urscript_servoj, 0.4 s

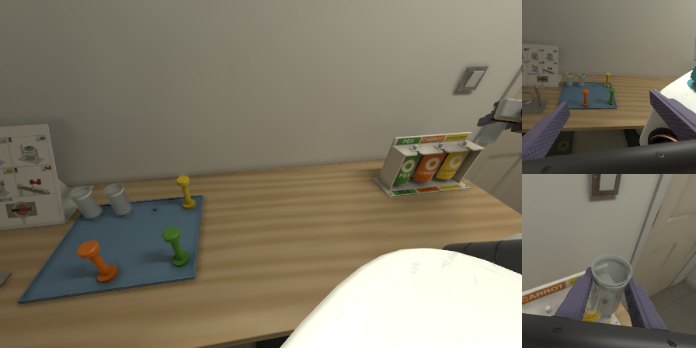R joints 130 120 -80 61 -131 56 -2, 95 -995 1117, 30 -81 -50, -94 -35 0, 47. L joints 121 128 -36 130 -18 87 12, 149 272 1325, 68 -65 -34, -61 -76 25, 128. Torso joints 385. Base. Head -43 36. Camera 134 -60 1370, 59 -55 -59, -68 -73 0
servoj([2.2607, 2.0900, -1.3889, 1.0650, -2.2881, 0.9829, -0.0295]) # right
rq_move(162) # right
servoj([2.1129, 2.2330, -0.6272, 2.2670, -0.3156, 1.5143, 0.2059]) # left
rq_move(0) # left
set_torso([0.385])
set_base([0.000, 0.000, 0.0000])
set_head([-0.7519, 0.6274])

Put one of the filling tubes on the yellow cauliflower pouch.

servoj([2.2560, 2.0509, -1.3967, 0.9914, -2.2839, 0.9493, -0.0421]) # right
rq_move(170) # right
servoj([2.1121, 2.2326, -0.6263, 2.2666, -0.3158, 1.5150, 0.2062]) # left
set_base([0.000, 0.000, -0.0003])
